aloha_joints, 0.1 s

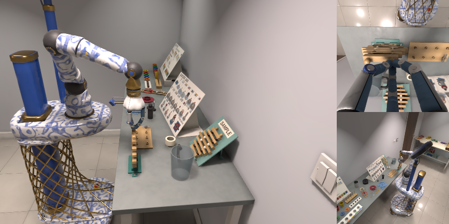R joints 97 38 72 102 -40 70 -73, 368 -314 195, 0 -1 -100, 49 87 -1, 0, tips 0 -8 147, 8 2 146, -6 2 147. Torso joints 573. Base. Camera 375 -1176 701, 15 88 -45, 99 -14 5
[1.686, 0.670, 1.265, 1.781, -0.696, 1.216, -1.278, 0.00, 0.000, -0.008, 0.147, 0.008, 0.002, 0.146, -0.006, 0.002, 0.147, 0.573, 0.000, 0.000, 0.000]

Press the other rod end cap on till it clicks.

[1.684, 0.677, 1.254, 1.784, -0.699, 1.215, -1.280, 0.00, 0.000, -0.001, 0.144, -0.001, -0.001, 0.142, 0.005, -0.002, 0.142, 0.572, 0.000, 0.000, 0.000]
